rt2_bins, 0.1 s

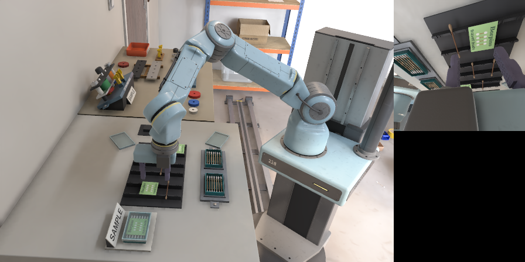R 608 -154 67, 0 0 -100, 64 -77 0, 52. Camera 1060 328 639, -64 -54 -54, -67 74 5

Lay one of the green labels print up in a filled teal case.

0 130 126 125 128 128 128 70
